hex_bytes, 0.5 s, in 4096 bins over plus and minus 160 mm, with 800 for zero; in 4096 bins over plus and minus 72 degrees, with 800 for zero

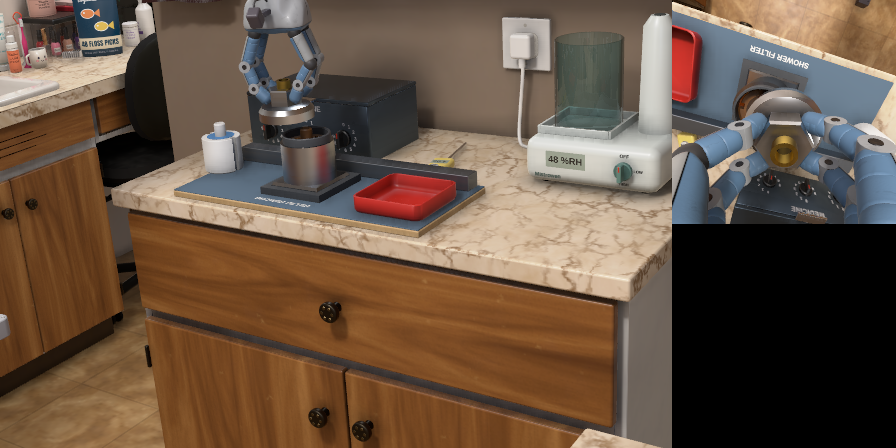R -104 358 1514, 1 100 0, -96 1 29, 27, tips 19 -21 146, 18 22 146, -18 19 146, -18 -20 146. Camera 517, -3 35 94, 100 8 0

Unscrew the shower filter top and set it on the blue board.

7C6AA48757FD80AE92E778008008008007F27FF800800800800800800
